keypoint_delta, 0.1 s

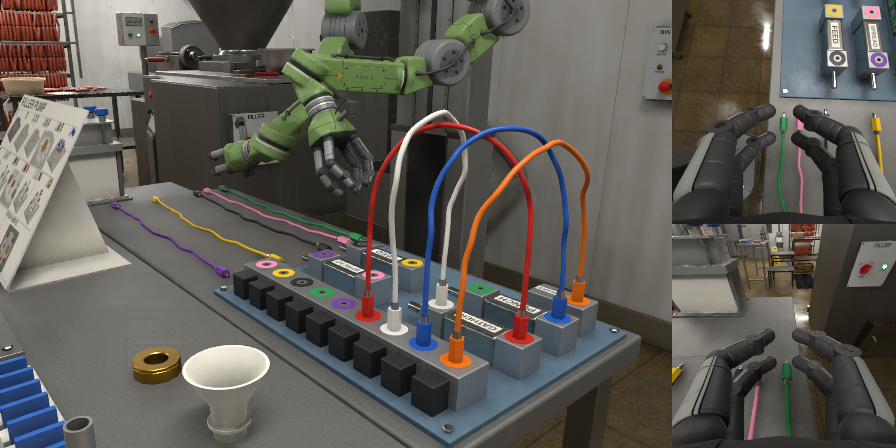R -287 280 1470, -60 33 73, 77 0 64, 18, tips 18 -17 147, 18 17 147, -18 17 147, -18 -17 146. L 33 245 1083, 37 82 -44, -77 0 -64, 18, tips 18 17 147, 18 -17 147, -18 -17 147, -18 17 147. Base. Camera 355, 0 29 96, 100 0 0

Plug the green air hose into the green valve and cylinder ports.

R504533498506501504500502497t500500500i500500500m500500500r500500500 L504505496502499503495499497t500500500i500500500m500500500r500500500 B500500500
